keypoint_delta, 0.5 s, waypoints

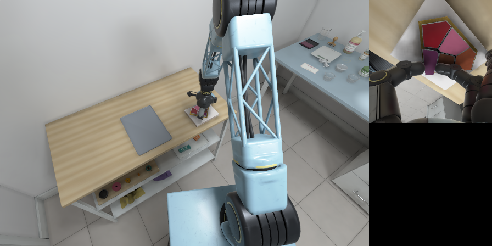R 113 842 680, 0 100 0, 35 0 94, 18, tips 0 -23 158, 30 111 167, 0 19 160, -30 111 167. Camera 882, 0 81 58, 100 0 0

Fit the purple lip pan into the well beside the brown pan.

R499501502506499515495499487t500502499i500500500m500498499r500501499
